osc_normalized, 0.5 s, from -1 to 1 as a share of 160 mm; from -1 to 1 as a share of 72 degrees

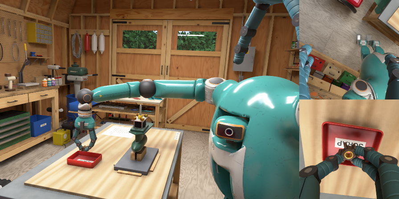R 601 -369 86, 2 1 -100, -95 30 -1, 13, tips 0 -16 145, 12 15 147, -12 13 146. L 305 316 504, 0 0 -100, 0 -100 0, 126, tips 0 75 145, 12 -74 147, -12 -74 147. Base. Camera 597 612 485, -28 -94 -17, -96 28 5

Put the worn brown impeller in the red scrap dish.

[0.005, 0.022, -0.254, -0.004, -0.004, 0.030, 1.00, 0.000, 0.000, 0.000, 0.000, 0.000, 0.000, 0.000, 0.000, 0.000, 0.000, 0.000, 0.000, 0.000, 0.000, 0.000, -1.00, 0.000, 0.000, 0.000, 0.000, 0.000, 0.000, 0.000, 0.000, 0.000, 0.000, 0.000, 0.000]
